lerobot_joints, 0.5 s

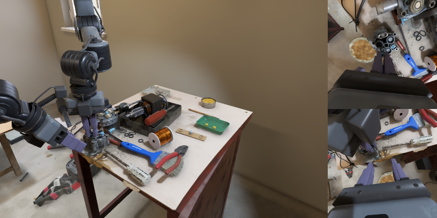R joints -14 -6 1 94 -71 -57 161, 303 -23 91, 5 59 -81, 100 -9 0, 50. L joints -8 8 -32 98 -42 -87 32, 278 50 76, 0 0 -100, 68 74 0, 9. Torso joints 628. Base. Camera 768 -255 440, -51 72 -47, 81 59 1
{"right_j1.pos": -13.8, "right_j2.pos": -5.8, "right_j3.pos": 1.5, "right_j4.pos": 94.0, "right_j5.pos": -71.5, "right_j6.pos": -57.1, "right_j7.pos": 160.8, "right_grip.pos": 53, "left_j1.pos": -8.0, "left_j2.pos": 7.8, "left_j3.pos": -32.0, "left_j4.pos": 98.4, "left_j5.pos": -42.0, "left_j6.pos": -86.7, "left_j7.pos": 32.0, "left_grip.pos": 10, "t1.pos": 628.2, "forward.pos": 0.0, "left.pos": 0.0, "turn_left.pos": 0.0}

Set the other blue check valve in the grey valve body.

{"right_j1.pos": -13.8, "right_j2.pos": -5.8, "right_j3.pos": 1.4, "right_j4.pos": 93.9, "right_j5.pos": -71.4, "right_j6.pos": -57.1, "right_j7.pos": 160.8, "right_grip.pos": 53, "left_j1.pos": -6.7, "left_j2.pos": 17.5, "left_j3.pos": -39.7, "left_j4.pos": 102.6, "left_j5.pos": -36.6, "left_j6.pos": -75.5, "left_j7.pos": 36.3, "left_grip.pos": 0, "t1.pos": 628.2, "forward.pos": -0.1, "left.pos": -0.1, "turn_left.pos": 0.0}
